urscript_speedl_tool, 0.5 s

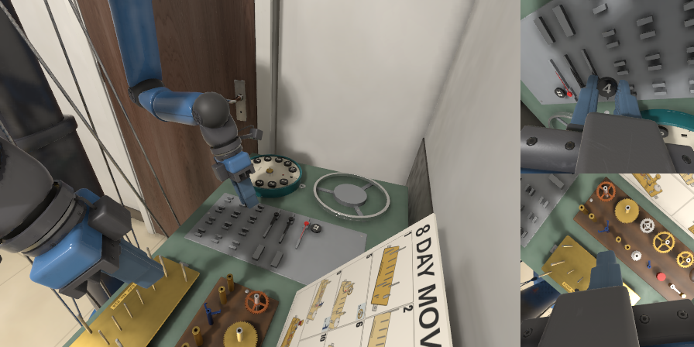R -146 288 204, 41 89 19, 43 0 -90, 0. L -34 401 485, 31 94 -16, -49 31 81, 24. Base. Camera 477, -1 56 83, 100 2 0

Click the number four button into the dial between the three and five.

speedl(in_tool([0.000, 0.000, 0.000, 0.00, 0.00, 0.00]), a=5) # right
rq_move(255) # right
speedl(in_tool([-0.065, 0.093, -0.017, -0.27, 0.03, -1.50]), a=5) # left
rq_move(254) # left
set_base([0.000, 0.000, 0.000])
